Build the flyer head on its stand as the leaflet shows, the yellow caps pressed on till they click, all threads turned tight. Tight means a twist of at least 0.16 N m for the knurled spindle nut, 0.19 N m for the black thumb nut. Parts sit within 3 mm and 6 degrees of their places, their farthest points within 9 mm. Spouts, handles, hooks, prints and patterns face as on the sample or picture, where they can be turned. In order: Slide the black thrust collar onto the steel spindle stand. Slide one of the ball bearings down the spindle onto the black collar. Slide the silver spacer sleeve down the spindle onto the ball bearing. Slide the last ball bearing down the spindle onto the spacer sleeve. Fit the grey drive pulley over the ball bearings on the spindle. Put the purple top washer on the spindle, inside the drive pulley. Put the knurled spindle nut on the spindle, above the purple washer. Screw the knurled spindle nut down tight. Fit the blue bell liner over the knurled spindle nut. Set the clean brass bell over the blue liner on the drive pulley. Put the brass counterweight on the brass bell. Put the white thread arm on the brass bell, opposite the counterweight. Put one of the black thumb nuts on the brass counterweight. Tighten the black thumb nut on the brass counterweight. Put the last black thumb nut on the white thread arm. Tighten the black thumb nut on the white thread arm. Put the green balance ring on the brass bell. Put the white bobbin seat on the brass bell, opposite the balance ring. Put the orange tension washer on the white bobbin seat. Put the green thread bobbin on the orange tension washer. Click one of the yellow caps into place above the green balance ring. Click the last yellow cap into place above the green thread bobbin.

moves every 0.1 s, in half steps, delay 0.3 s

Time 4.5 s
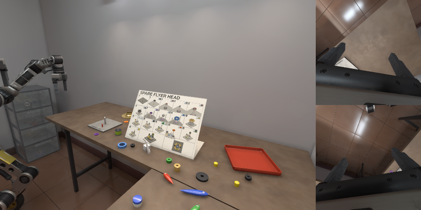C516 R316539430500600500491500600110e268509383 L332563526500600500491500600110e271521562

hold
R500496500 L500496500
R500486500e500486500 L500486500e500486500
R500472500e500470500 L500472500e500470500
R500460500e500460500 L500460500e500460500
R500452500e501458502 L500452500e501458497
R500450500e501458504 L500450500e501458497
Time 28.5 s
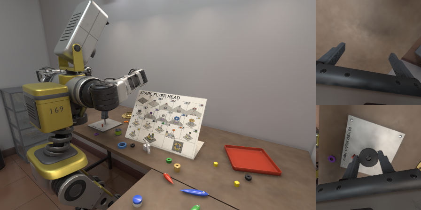C516 R410603506483598501508501600047e474530463 L361583571500600500409500541110e315533516

R501530502
R503520501
R503510501
hold
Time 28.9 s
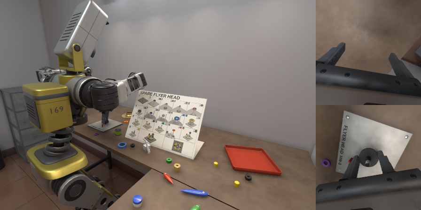C516 R410611506483598501508501600047e473535463 L361583571500600500409500541110e315533516

hold
R500500500
hold
hold
hold
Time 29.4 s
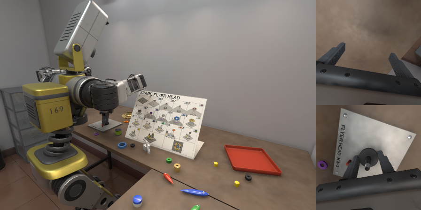C516 R410613506483598501508500600047e473535463 L361583571500600500409500541110e315533516

R500500500500500500510
R500500500500500500508
L502500499500498500460
R500490500 L512502498500496500460
R501478502 L524502496498492501460
R503452501 L547504488494482502474
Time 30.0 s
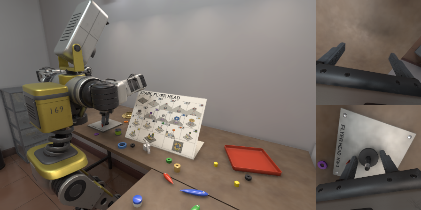C516 R410613506483599501508500600055e473535463 L361583571500600500409500541108e315533516

R501426497 L570508483491472503500
R511414488 L585508482490468501500
R525416475 L588508481490466501500
R547442452 L592508479490466501500
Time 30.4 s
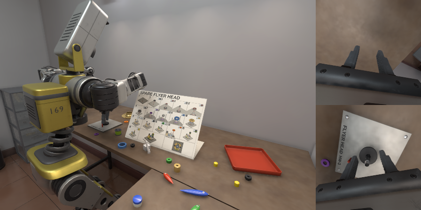C516 R410605506483599501508500600055e474529463 L369584569499600497405500531044e321529520

R566476433 L594508479487464500500e568476532
R576496424 L595508481489464499500e568478528
R579500421 L593508481489466499500e567486524
R579502421 L592508479489466498500e564496521
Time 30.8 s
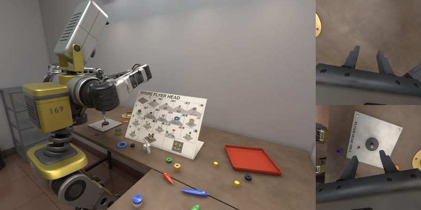C516 R418590499483599502508500600055e487520456 L388586565499599488400500506044e335524528

R579502423 L593508481490464495500e563496517
R577500423 L593508481490464495500
R579500423 L595508481491466497500
R580500424e562496401 L595508481490466495500
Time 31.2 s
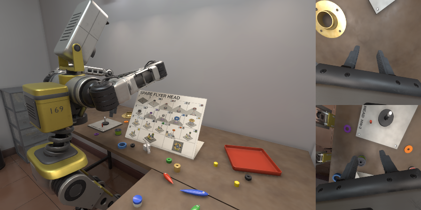C516 R435590482483598502508500600055e505517441 L409587561504598480402500479044e349522533

R583498426e556498390 L595508481489464493500
R583496428e547506383 L595508481489464493500
R586496429e538512375 L595508483492466494500
R587494433e528520370 L595508483493466492500
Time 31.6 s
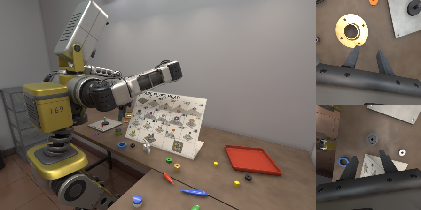C516 R452589465483598502508500600055e519517419 L430589556513596474412500453044e363523535

R588494435e515524368 L595508483493466492500
R588494436e502526368 L594508485493464492500
R591492438 L596508484492464490500
R593490437 L596506484494466489500
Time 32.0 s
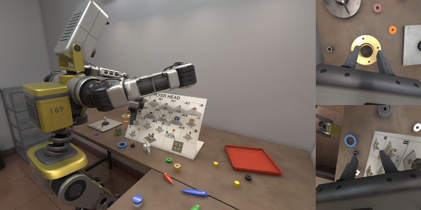C516 R471588450482598502508500600055e525521390 L451591552525593473427500432044e377525534

R593492439 L594508483494466489500
R593492439 L594508483494466489500
R593490439 L592510484496464489500
R588490443 L591510482498464488500
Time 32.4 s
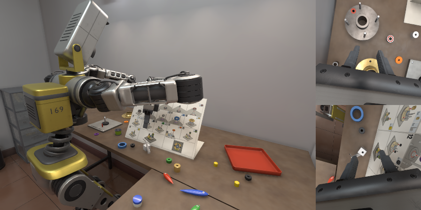C516 R491585436482598502508500600055e521529364 L473593549538590477448500415044e389529532

R579492448 L588512481498466488500
R561496461 L586512479497466486500e554504471
R538498476 L583514478497466486500
R520498489 L582514479499466485500
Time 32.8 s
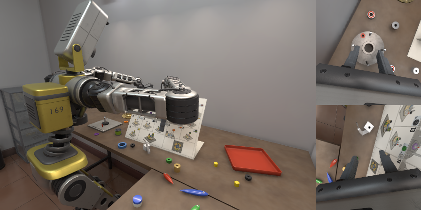C516 R510583424482598502508500600055e514536350 L493595545550585485472500404044e401532527

R507500496 L578518476500466487500
L573522478502468487500
L566528478502470487500
L544530485501480491500
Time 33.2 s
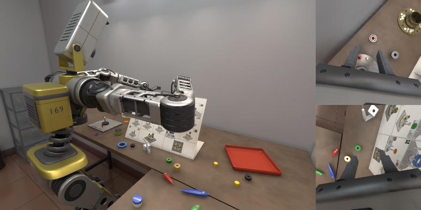C516 R517582419483598501508500600055e513537348 L511598540561579498498500400044e414534519

L519528494501492496500
L503520501
L500508500
hold
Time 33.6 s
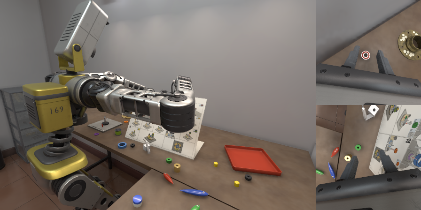C516 R517583419483598501508500600055e513537348 L523604536566574510516500401044e422539510

hold
L500508500
L501518502
L501530502
